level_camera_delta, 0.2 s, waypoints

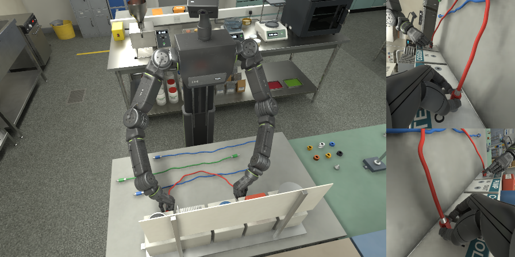R -145 1031 447, -3 83 -56, 95 20 25, 5, tips 16 26 104, 15 50 105, 5 38 53, -9 36 47, -19 35 43. L 201 1030 516, 8 84 -54, 99 0 15, 4, tips 15 -28 104, 13 -52 105, 5 -38 53, -9 -36 47, -18 -35 43. Base. Camera 1932, -2 72 69, 100 3 0

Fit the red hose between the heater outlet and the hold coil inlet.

R497500504498503501495t499500500i500499500m500500500r500500500l501499501 L500501503499498499496t499500500i500501500m500500500r500500500l500500500 B500500500
